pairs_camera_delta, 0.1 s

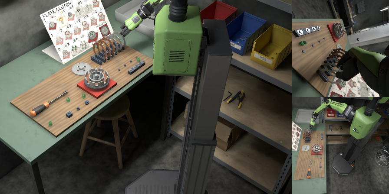R -116 -368 2308, -51 36 78, -59 52 -62, 14, tips 15 32 124, 23 61 125, 6 61 125, -10 41 66. Base. Camera 2317, 4 -73 -69

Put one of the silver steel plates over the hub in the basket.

position x=+0 y=+0 z=+1 rotation rx=-0.1 ry=+0.0 rz=+0.2 grip=-1 thumb thumb_x=+0 thumb_y=+0 thumb_z=+0 index index_x=+0 index_y=+0 index_z=+0 middle middle_x=+0 middle_y=+0 middle_z=+0 ring ring_x=+0 ring_y=+0 ring_z=+0 | base forward=+0 left=+0 turn_left=+0.0
